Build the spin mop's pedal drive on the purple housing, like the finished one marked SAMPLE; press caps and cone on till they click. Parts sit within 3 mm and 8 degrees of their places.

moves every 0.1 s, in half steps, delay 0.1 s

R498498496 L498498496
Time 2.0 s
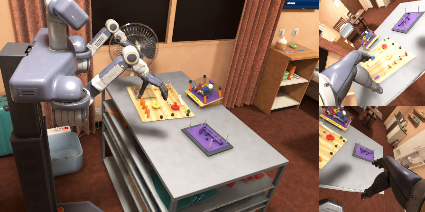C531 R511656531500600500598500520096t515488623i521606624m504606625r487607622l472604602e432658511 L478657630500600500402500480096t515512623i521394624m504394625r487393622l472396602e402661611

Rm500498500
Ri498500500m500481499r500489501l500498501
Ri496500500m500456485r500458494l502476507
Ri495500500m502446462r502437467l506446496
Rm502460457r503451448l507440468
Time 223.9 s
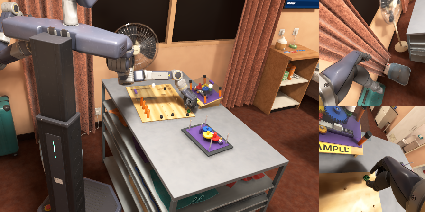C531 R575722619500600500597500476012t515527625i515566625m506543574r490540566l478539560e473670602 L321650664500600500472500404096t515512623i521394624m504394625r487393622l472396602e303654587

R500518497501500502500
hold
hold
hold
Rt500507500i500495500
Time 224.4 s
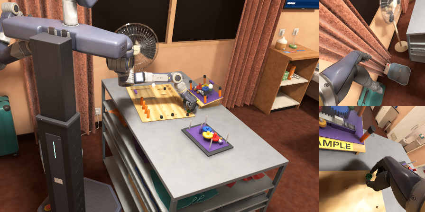C531 R574724619500600500597500476012t515527625i515566625m506543574r490540566l478539560e474670602 L321650664500600500472500404096t515512623i521394624m504394625r487393622l472396602e303654587

hold
Rt500506500i500495500
Rt500505500i501494500
Rt500505500i501494500
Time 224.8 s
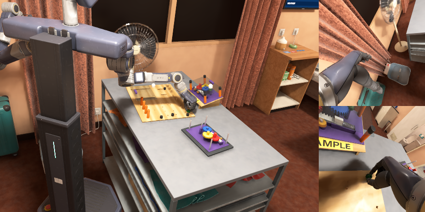C531 R574724619500600500597500476003t515534625i516561626m506543574r490540566l478539560e474670602 L321650664500600500472500404096t515512623i521394624m504394625r487393622l472396602e303654587

R502500499t500503499i500497499
Rt500507497i500494497m500500498r500500498l501500498
Rt501510496i501491496m500500497r500500497
Rt501509497i501492497m500500497l501500497
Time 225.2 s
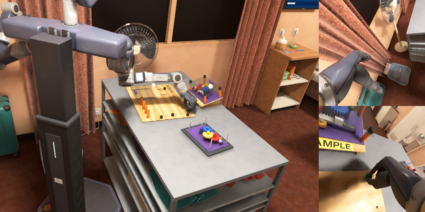C531 R575724620500600500597500476001t515535624i516559625m506543572r490540565l479539558e474670602 L321650664500600500472500404096t515512623i521394624m504394625r487393622l472396602e303654587

Ri501491498m500500497r500500497
Rm500500497r500500497l501500498
Rm500500497r500500497l500500498
hold
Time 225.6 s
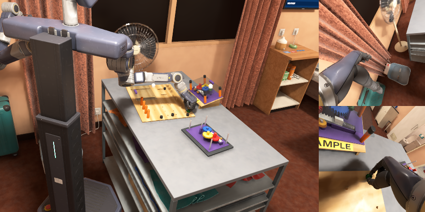C531 R575724619500600500597500476001t515535624i516559626m506544569r490540561l479539555e474670602 L321650664500600500472500404096t515512623i521394624m504394625r487393622l472396602e303654587

R501486494500498500500t501509497m500500497r500501497l500500498
R503458488500496500500
R506442468500488500500m500500497r500501497l500501498
R511446437500474500500
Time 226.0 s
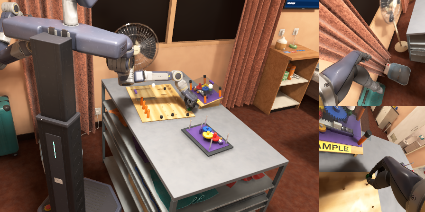C531 R575716616500600500598500480001t515535624i516559626m507544566r490541558l479540553e473669603 L321650664500600500472500404096t515512623i521394624m504394625r487393622l472396602e303654587

R514456418500466500500t502509498m500501497r500501498l500501498
R517464408500464500500
R517468408500462500500e536510488
R516468411500462500500r500502499l500501499
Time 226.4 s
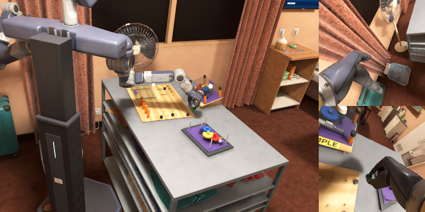C531 R579707596500600500599500510002t515535625i516559626m507545563r490542556l478541551e477672600 L321650663500600500472500404096t515512623i521394624m504394625r487393622l472396602e303654587

R516468411500462500500
R515468409500462500500
R515466409500462500500
R517468411500462500500e587488473
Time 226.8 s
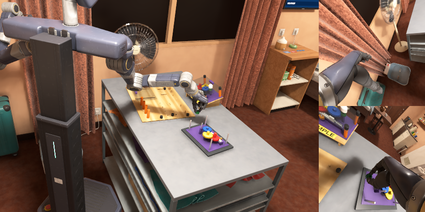C531 R582700577500600500593500538002t515535625i516559626m507545563r490543556l478542551e492673595 L321650664500600500472500404096t515512623i521394624m504394625r487393622l472396602e303654587

R517472411500464500500e591482468
R516480414500464500500e587484456
R512500429500470500500e562492457
R508526460500484500500
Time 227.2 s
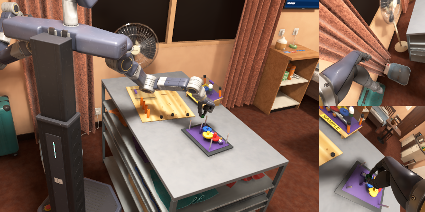C531 R585697561500600500582500557002t515535625i516559626m507545563r490543556l478542551e509670587 L321650664500600500472500404096t515512623i521394624m504394625r487393622l472396602e303654587

R501532484500494500500
hold
hold
hold
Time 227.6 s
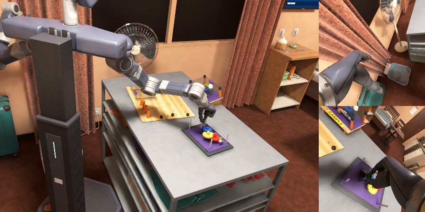C531 R585701560500600500580500559002t515535625i516559626m507545563r490543556l478542551e509671585 L321650664500600500472500404096t515512623i521394624m504394625r487393622l472396602e303654587

R500500497
hold
hold
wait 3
R499502498
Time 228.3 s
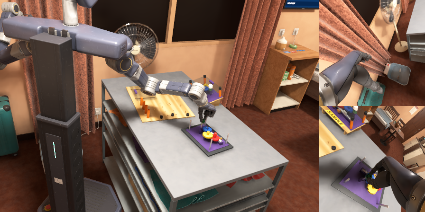C531 R585701560500600500581500559002t515535625i516559626m507545563r490543556l478542551e509671585 L321650664500600500472500404096t515512623i521394624m504394625r487393622l472396602e303654587

R500506500
R502510499
R500512497
R500512497
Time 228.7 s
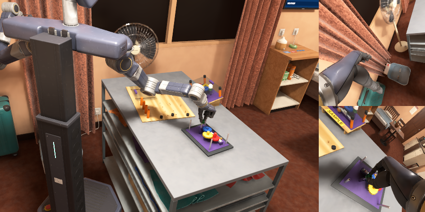C531 R585703560500600500581500559002t515535625i516559626m507545563r490543556l478542551e508672585 L321650664500600500472500404096t515512623i521394624m504394625r487393622l472396602e303654587

R499510498
R499506498
hold
hold
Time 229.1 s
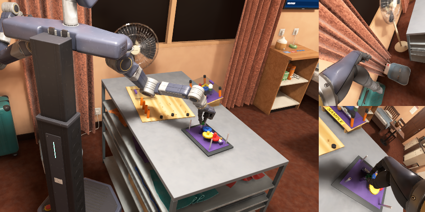C531 R585705560500600500581500559002t515535625i516559626m507545563r490543556l478542551e508673585 L321650664500600500472500404096t515512623i521394624m504394625r487393622l472396602e303654587

R499514498
R499526498
R499530498
R499526498
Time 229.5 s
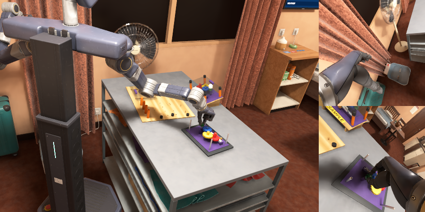C531 R585710560500600500581500559002t515535625i516559626m507545563r490543556l478542551e506674584 L321650664500600500472500404096t515512623i521394624m504394625r487393622l472396602e303654587

R499514498
R499504498
hold
hold
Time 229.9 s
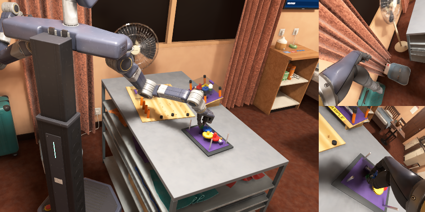C531 R585711560500600500581500559002t515535625i516559626m507545563r490543556l478542551e505675583 L321650664500600500472500404096t515512623i521394624m504394625r487393622l472396602e303654587

Rt501504499i501495499
Rt501500500i500499500
Rt500498500i500501500
Rt500497500i500503500
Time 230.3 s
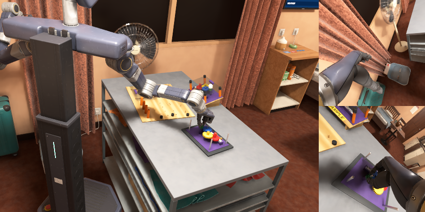C531 R585711560500600500581500559004t515534625i515560626m507545563r490543556l478542551e505675583 L321650664500600500472500404096t515512623i521394624m504394625r487393622l472396602e303654587

R500500497t500497500i499504500
Rt500496500i499504500m500500502r500499502l500499501
Rm500497504r500496504l501498505
Ri500501499m500500505r500499505l500499504
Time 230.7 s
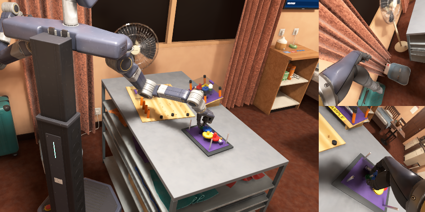C531 R585711560500600500581500559009t515530625i515565626m507543566r490540559l478540554e505675583 L321650664500600500472500404096t515512623i521394624m504394625r487393622l472396602e303654587

Ri500500499m500500504r500499503l501498504
Rm500500502r499501504l501499504
Rm499501504l501499504
Rr500501503
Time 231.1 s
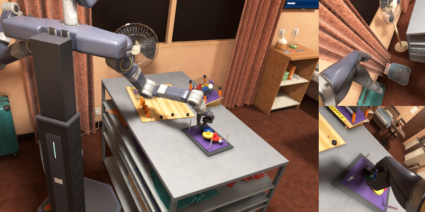C531 R585711560500600500581500559010t515529625i515565625m506544569r490541563l479539558e505675583 L321650664500600500472500404096t515512623i521394624m504394625r487393622l472396602e303654587

Rm500501503r500500502
Rm500500502l500500501
Ri500499500r500499501
R501484504t500497500i500502500m500500502r500499501
R503456510500502500500e510480517
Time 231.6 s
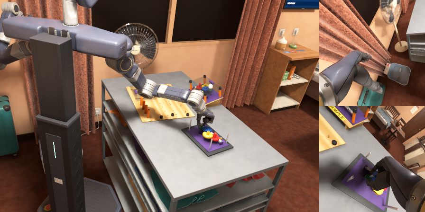C531 R585711560500600500581500559010t515529625i515565625m506544573r490541565l479539560e505675584 L321650664500600500472500404096t515512623i521394624m504394625r487393622l472396602e303654587

R506448535500508500500m500499501
R511466569500514500500
R506484592500520500500
R493492599500528500500
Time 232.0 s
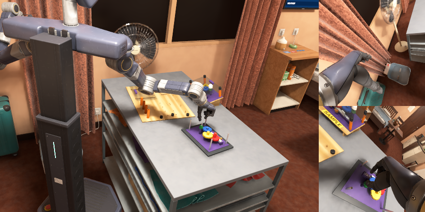C531 R587702574500600500586500551014t515526625i515567625m506543574r490540566l479539560e501672591 L321650664500600500472500404096t515512623i521394624m504394625r487393622l472396602e303654587

R473494589500532500500e422498545
R449494572500534500500
R429496555500536500500
R414496538500536500500
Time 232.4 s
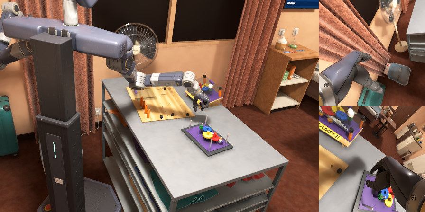C531 R579701589500600500595500531014t515526625i515567625m506543574r490540566l479539560e482673598 L321650664500600500472500404096t515512623i521394624m504394625r487393622l472396602e303654587

R405496525501534502500e386510500
R400498516501532502500e387504491
R399498507500532503500e387502481
R398498503500530503500e391498473
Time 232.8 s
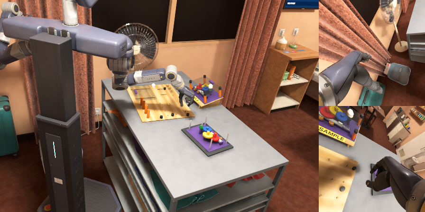C531 R558701595501600500600499506014t515526625i515567625m506543574r490540566l479539560e456675596 L321650664500600500472500404096t515512623i521394624m504394625r487393622l472396602e303654587

R397500499500528503500e394492467
R398500496500528503500e396484460
R398500493500528503500e400476455
R398500493500528503500
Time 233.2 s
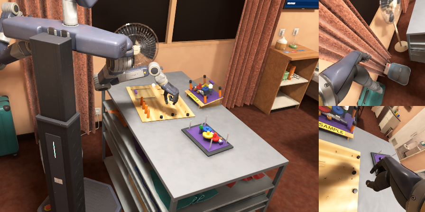C531 R536700595501600501599499484014t515526625i515567625m506543574r490540566l479539560e433672586 L321650664500600500472500404096t515512623i521394624m504394625r487393622l472396602e303654587

R401504493500528503500
R402510492500528503500
R421520494498522504500
R451530494498514504500
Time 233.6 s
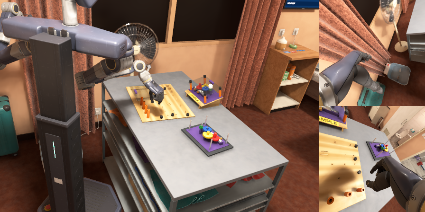C531 R515701594502600501594499465014t515526625i515567625m506543574r490540566l479539560e416666573 L321650664500600500472500404096t515512623i521394624m504394625r487393622l472396602e303654587

R475528496500508503500
R492516499
hold
hold
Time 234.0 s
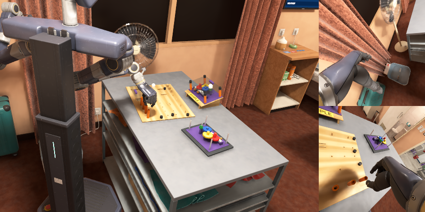C531 R510705593501600500592499460014t515526625i515567625m506543574r490540566l479539560e415665570 L321650664500600500472500404096t515512623i521394624m504394625r487393622l472396602e303654587

hold
hold
hold
hold
R502524496
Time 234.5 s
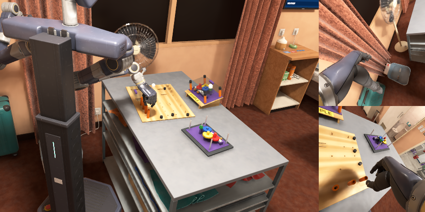C531 R510705593500600500592500460014t515526625i515567625m506543574r490540566l479539560e415665570 L321650664500600500472500404096t515512623i521394624m504394625r487393622l472396602e303654587

R501546494
R502546496
R502532496
R502518496
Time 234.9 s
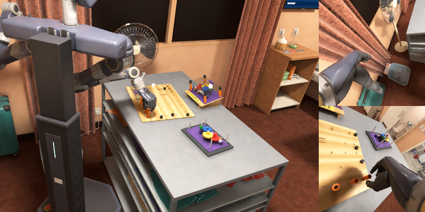C531 R510714593500600500592500460014t515526625i515567625m506543574r490540566l479539560e415667567 L321650664500600500472500404096t515512623i521394624m504394625r487393622l472396602e303654587

hold
R502500499
hold
Rt500506500i500496500
Rt500507500
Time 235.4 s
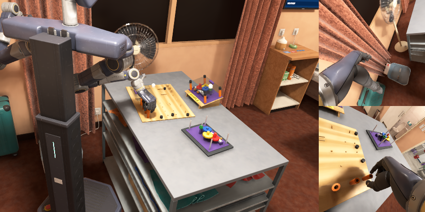C531 R510715593500600500592500460012t515528625i515566625m506543574r490540566l479539560e415668567 L321650664500600500472500404096t515512623i521394624m504394625r487393622l472396602e303654587

Ri500495500
Rt500506500i500495500
Rt500505500i501495500
Rt500502499i500498499
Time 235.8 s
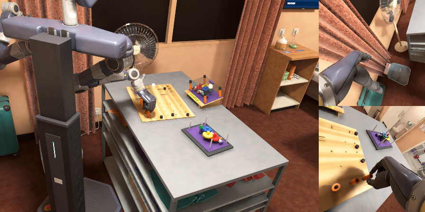C531 R510715593500600500592500460004t515534625i515562626m506543574r490540566l479539560e415668567 L321650664500600500472500404096t515512623i521394624m504394625r487393622l472396602e303654587

Rt501506498i501494498m500500499r500500499l500500499
Rt501509497i501491497m500500497r500500497l501500497
Ri501492498
Rt500509497i501492498m500500497r500500497l501501497
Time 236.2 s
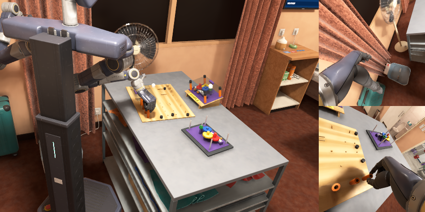C531 R510715593500600500592500460002t515534625i516560625m506543572r490540563l479539557e415668567 L321650664500600500472500404096t515512623i521394624m504394625r487393622l472396602e303654587

Rm500500497r500500497l501501497
Rm500500497
Ri501491497m500500497r500500497l500500498
R500496497
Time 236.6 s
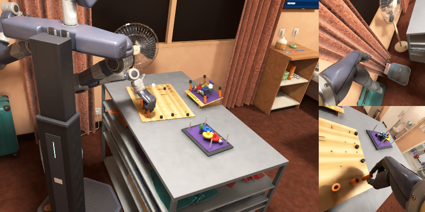C531 R510715593500600500592500460002t515535624i515561626m506544568r490540560l479540554e415668567 L321650664500600500472500404096t515512623i521394624m504394625r487393622l472396602e303654587

R500472497m500500497r500501497l500500498
R506446495
R533438484501498502500t500506498i501494498m500500497l500501499
R559444469500494503500t500504499i501496499m500501499r500501500
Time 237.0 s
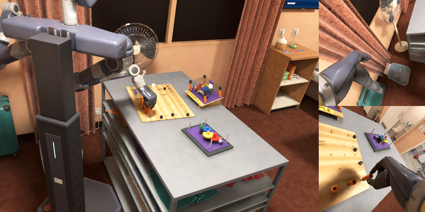C531 R514704591500600500592500461003t515534624i516560625m507544564r490541557l479540552e416667571 L320650664500600500472500404096t515512623i521394624m504394625r487393622l472396602e303654587

R579460459500492500500m500500501r500501502l500501501
R591476455500492500500m500500503l500500502
R594482453500492500500
R593482451502492499500
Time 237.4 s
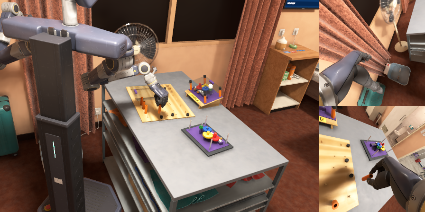C531 R533698581499600500594501467003t515534624i516561625m507544567r490542559l478540554e433673585 L321650664500600500472500404096t515512623i521394624m504394625r487393622l472396602e303654587

R592482453502490499500t500507498i500494498
R593482454500490500500i501493498m500500499l501500499
R594482456500492497500t501508498i501492498m500500498r500500499e616502539
R594484453500492497500t500509498r500501498l500501498e615492532
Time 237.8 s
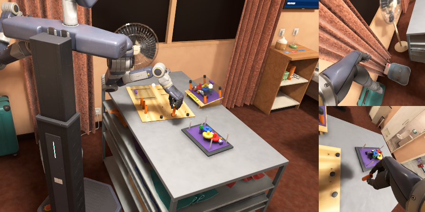C531 R551695573499600500596501472003t515534624i516561625m507544566r490542559l479540553e458676595 L321650664500600500472500404096t515512623i521394624m504394625r487393622l472396602e303654587

R593484454502492499500t501509498m500501498e617486524
R593484454502492499500i501491497m500501498r499501498e618480515
R594486453500490497500m500501498l500500499e614476506
R596486455500490497500
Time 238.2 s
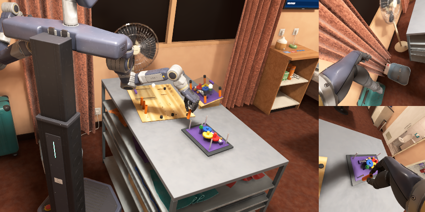C531 R574691562499600500598501480003t516535625i516560625m507545563r490543557l478541552e484672599 L321650664500600500472500404096t515512623i521394624m504394625r487393622l472396602e303654587

R596488455502492499500
R594488456502492499500
R594488456500492497500
R594488456500492497500e588460468
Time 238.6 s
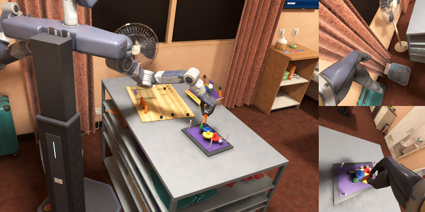C531 R591689553499600500599501485003t516535625i516560625m507545563r489543557l478541551e507665594 L321650664500600500472500404096t515512623i521394624m504394625r487393622l472396602e303654587

R594488456502492499500e584456463
R594488459502492499500e578456455
R589498459499492498500
R578508465499492498500
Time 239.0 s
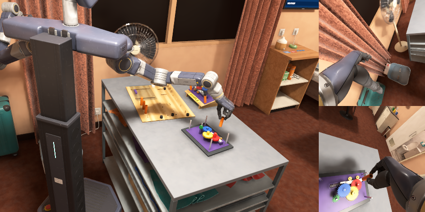C531 R611687543499600500600501491003t516535625i516560625m507545563r489543557l478541551e524656584 L321650664500600500472500404096t515512623i521394624m504394625r487393622l472396602e303654587

R552526479
R522534493500498497500
R505524504
R500508503t499507498i501493498
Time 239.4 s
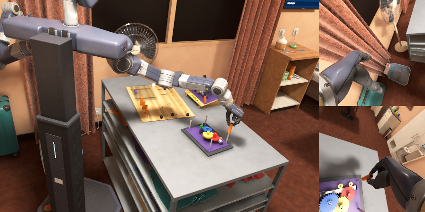C531 R618693540499600500600501494003t516535625i516560625m507545563r489543557l478541551e528656578 L321650664500600500472500404096t515512623i521394624m504394625r487393622l472396602e303654587

Rt499504499i501496499m500499501l501500501
R500500500502500499500m500499503r500499502l501500502
Rr500499503l501499502
R499498498m500500503l500499502
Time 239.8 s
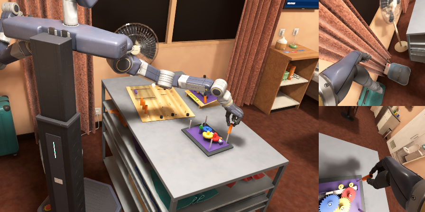C531 R618693540500600500600500494003t515534625i516561626m507544566r490542558l478541553e528656578 L321650664500600500472500404096t515512623i521394624m504394625r487393622l472396602e303654587

hold
hold
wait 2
R500502500
R500506500
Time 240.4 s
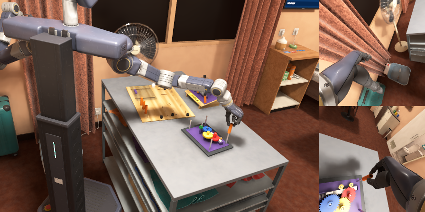C531 R618693541500600500600500493003t515534625i516561626m507544567r490542559l478540554e528656578 L321650664500600500472500404096t515512623i521394624m504394625r487393622l472396602e303654587

R500510500
R499510498
R499510498
R499510498
